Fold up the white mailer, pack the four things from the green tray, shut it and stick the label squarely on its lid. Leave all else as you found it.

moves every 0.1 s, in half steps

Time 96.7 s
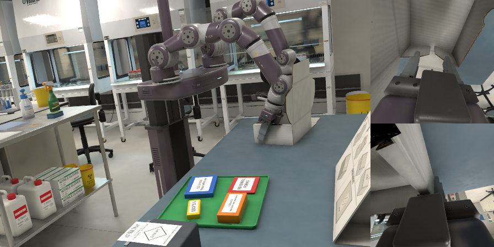C514 R562616604465591523444499417014e546509607 L601603641500600499417501555060e578486668

R498514501
R499516503
R499518503
R497520505
R497520505
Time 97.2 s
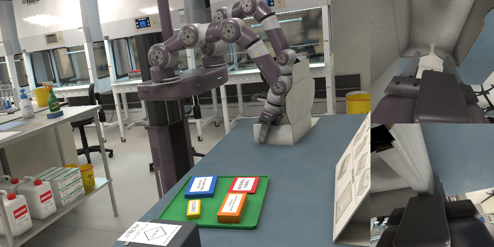C514 R563617604466592522444499417014e546509607 L601603641500600499417501555060e578486668

hold
hold
R496516506505502509510
R496518506505502509506
hold
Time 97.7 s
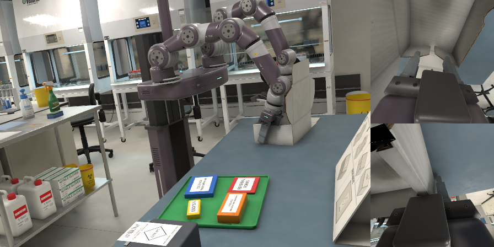C514 R563618604468592521444499417020e546509607 L601603641500600499417501555060e578486668

hold
R492516503
R490516501503500514500
R489516499499500517500
R489516499500500519500
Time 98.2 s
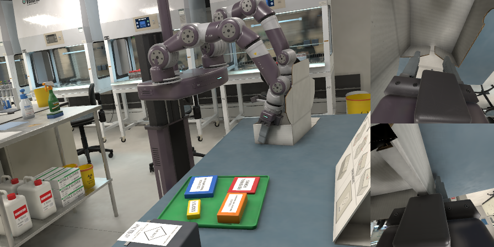C514 R563618604468593518443496418020e546509608 L601603641500600499417501555060e578486668

R489518499501500516500
R490522501
hold
R489522504507500515500
R491516505511500513500
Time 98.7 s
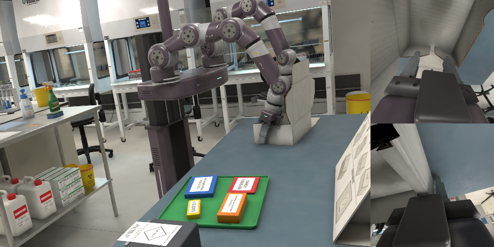C514 R563618603467593515443493418020e546509609 L601603641500600499417501555060e578486668

R492510509516500509500
R495506510516500509500
R494506508512500511500
R493508504
hold
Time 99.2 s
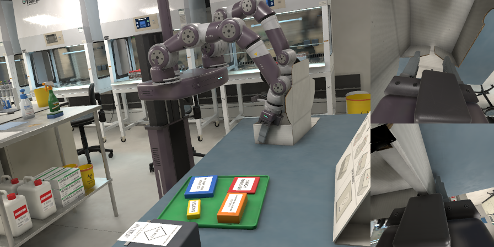C514 R563618604467592520443497418020e546509608 L601603641500600499417501555060e578486668

hold
L502484512500494500506
L511458526500482500500
L535458554500452500500
L557478582500422500500
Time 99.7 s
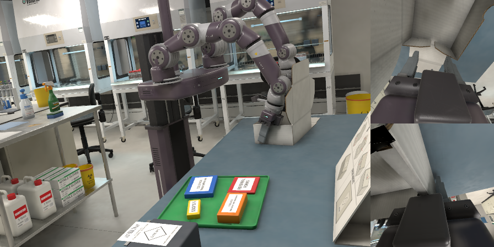C514 R563618604467592520443497418020e546509608 L604597647500600499409501541066e578481673

L569496599500406500500
L570506601502404499500
L567520600503406501500
L566534596502408499500
L565548592502410499500
